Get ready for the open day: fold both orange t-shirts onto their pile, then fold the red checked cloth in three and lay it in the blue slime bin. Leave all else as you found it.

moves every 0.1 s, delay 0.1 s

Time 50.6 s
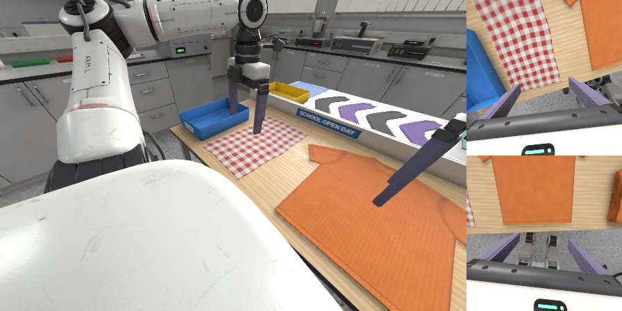C541 R568553268500600500552500414128e593497198 L511565363500600500552500414128e439506342 E560542

hold
B505500504
B518500515
B534501529
L501502502 B546502539
R501501502 B550502543
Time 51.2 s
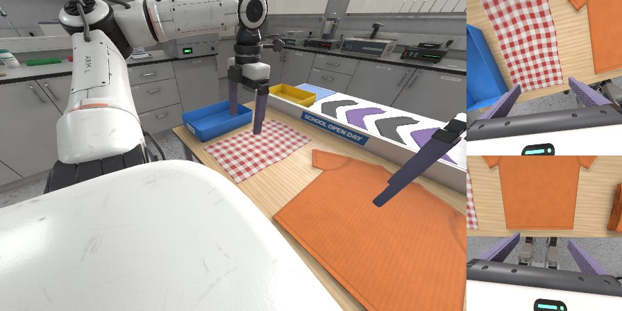C541 R568553269500600500552500414128e590497196 L511565363500600500552500414128e439506342 E560542

B546501539
B535501530
B519501517
L499499499
R498499498
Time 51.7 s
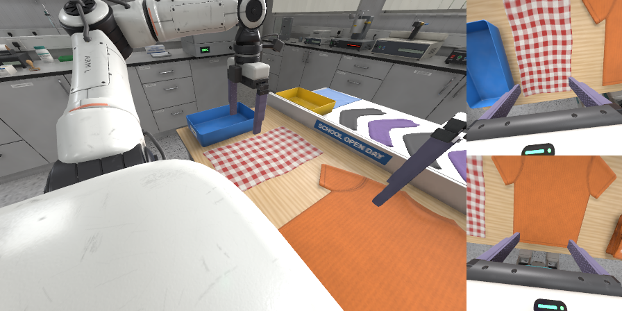C542 R568553269500600500552500414128e592497198 L510565363500600500552500414128e438506342 E560542

hold
hold
hold
hold
E498500
E483502
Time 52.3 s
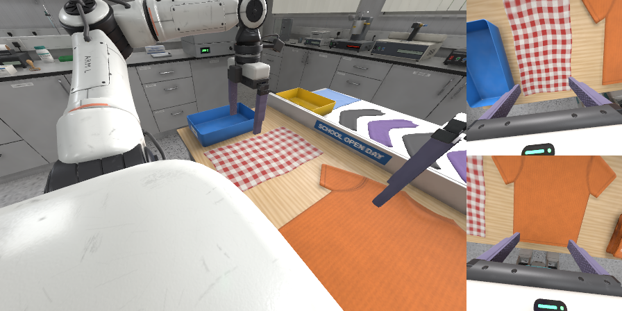C541 R568553268500600500552500414128e593497199 L511565363500600500552500414128e439506342 E560542

E456505
E422509
E392513
E370515
E361516
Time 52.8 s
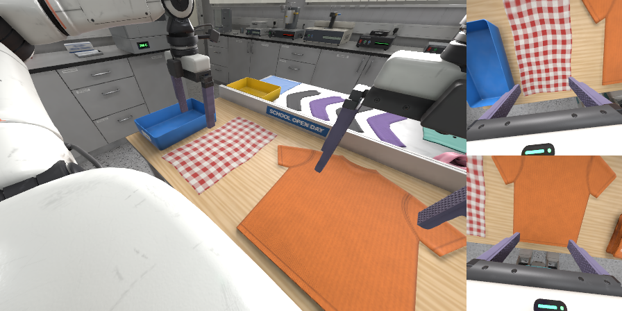C544 R550552289500600500578500438128e598496232 L463564358500600500578500438128e403505313 E539544

E366515
E385513
E415510
E450506
hold
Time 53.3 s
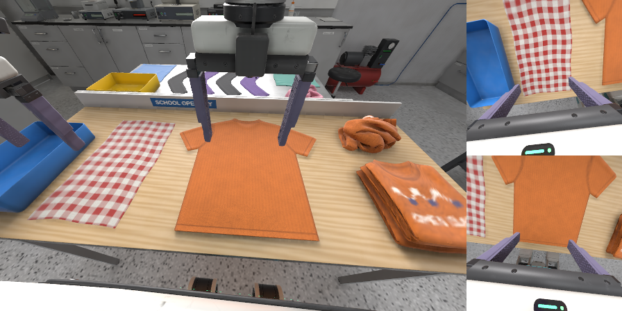C548 R506550306500600500600500496128e578495288 L395562309500600500600500496128e373503238 E503548

hold
hold
hold
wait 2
R505501503500503500460 L501500500500500500460
R510501507500506500460 L502500500500501500460
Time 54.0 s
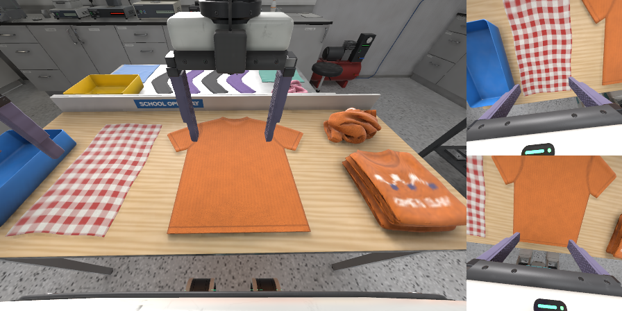C548 R502550306500600500600500501128e575495292 L391562304500600500600500501128e373503231 E500549

R512501509500508500460 L503499500500501500460
R513502509500509500460 L503499500500501500460
R514503510500509500460 L503500499500501500460
R515503511500510500460 L503500499500501500460
R515503511500511500461 L503499500500501500476
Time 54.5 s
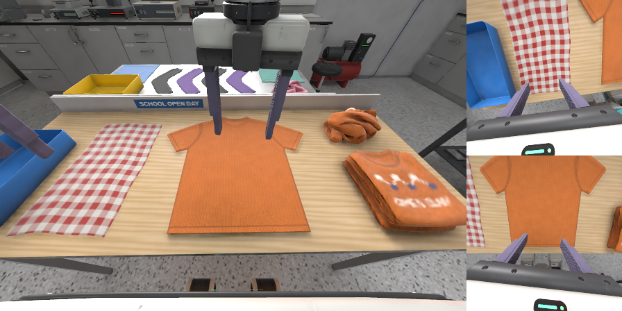C548 R508551311500600500599500487082e580496291 L393562304500600500600500500067e373503232 E500549

R516504512500511500500 L503499500500502500500
R517505513500511500500 L503499500500502500500
R518505513500512500500 L504499500
R518505513500513499500 L504499500500501500500
R518506514500514499500 L504499499500502500500
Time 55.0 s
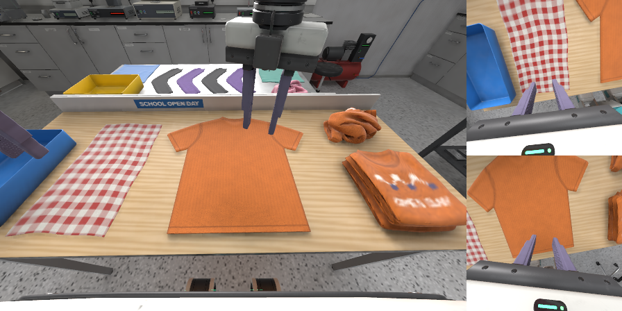C548 R518554317499600500594500465043e587498291 L394562304500600500600500497043e373502232 E500549

R519507515500514500500e511501496 L504499499500502500500
R519508516500515500500 L505499500500502500500
R519507516501515500500 L505499500500502500500
R519509516501515500500 L505500499500502500500
R519510516500516500500 L505499499500502500500
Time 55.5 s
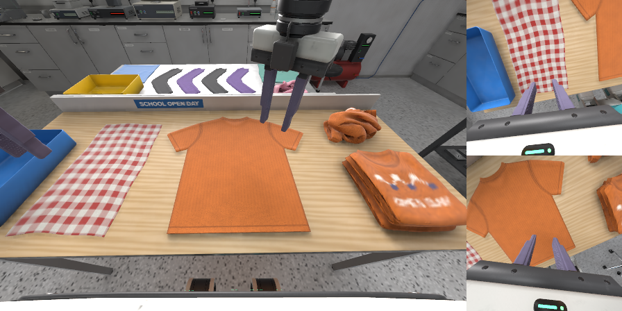C548 R528557326500600500580500441043e593500289 L397561304500600500600500493043e374501232 E500549

R519510516500516500500 L505499500500502500500
R519510516500516500500 L505499500
R519511516500516500500 L505499500500502500500
R518511516500516499500 L505499499500502500500
R518511517501516499500 L505499499500502500500
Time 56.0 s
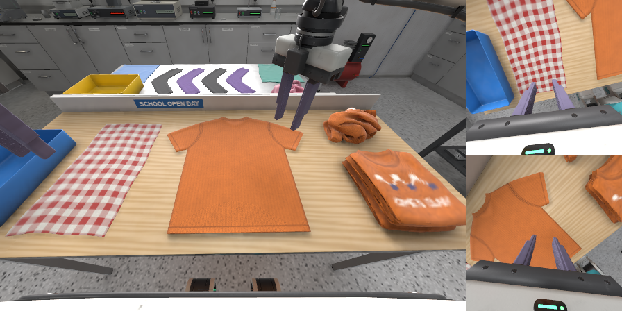C548 R538563335500600499558500419043e597503289 L400561303500600500599500490043e375500233 E500549

R517512516501516500500 L504499500500502500500
R517512516500516500500 L505499500500502500500
R516512516500516500500 L505499499500502499500
R515514516500516500500 L505499499500502499500
R514515515501516500500e500504502 L505499499500502500500
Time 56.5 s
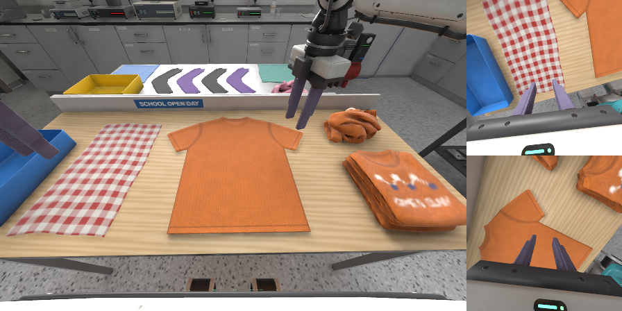C548 R548570344500600500530500405043e599507290 L402560303500600500599500486043e375499233 E500549

R514515515501515500500e499503502 L505499500500502500500
R513514515500515500500 L504499500500502500500
R512516514500515500500 L504499500500502500500
R512517514501514500500 L504499499
R512516513501513499500 L504499499500501500500
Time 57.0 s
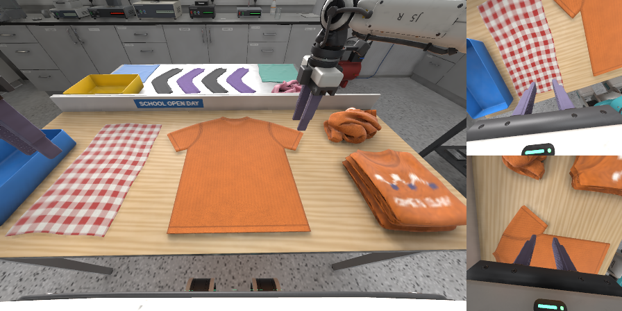C548 R555578353500600499501499400043e598510291 L405559303500600500598500482043e376498234 E500549

R511516512500513499500 L504499499500502500500
R509516513500513500500 L504500500
R509516512500512500500 L504499500500502500500
R509515511501511500500 L504499500
R508515510501511500500 L503499500500501500500
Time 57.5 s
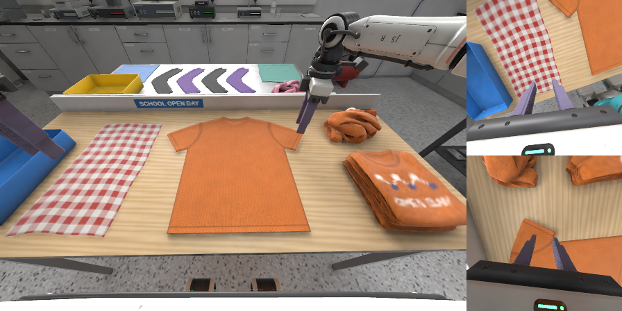C548 R561587360500600499476499403043e596515294 L407559303500600500598500479043e376497234 E500549

R507514510501510500500 L503499500500501500500
R506513508500509500500 L503500500500501500500
R506512508500509500500 L503500499500501500500
R505512508500508500500 L502499499500501500500
R504510507501507500500 L502499500500501500500
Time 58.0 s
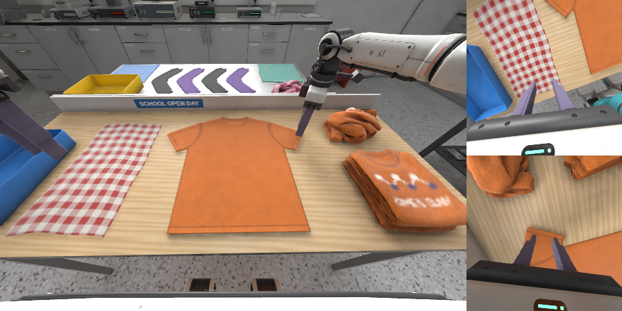C548 R565595365500600500458499409043e594520296 L409558302500600500597500477043e377496234 E500549

R503506503
hold
hold
hold
hold
hold
